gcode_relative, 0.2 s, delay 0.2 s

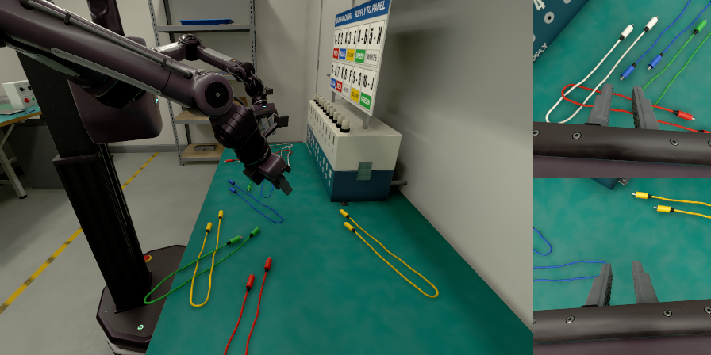R 400 -419 144, 54 18 -82, 31 -95 0, 24. L 554 89 116, 12 -56 -82, -98 -21 0, 24. Base. Camera 189 -916 449, 29 84 -46, 94 -34 -2

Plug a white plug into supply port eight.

T1 G91 G1 X0.1 Y-0.4 Z-0.2
T2 G91 G1 X10.1 Y-45.5 Z-15.4 A0.0 B0.1 C-10.5 S23.6
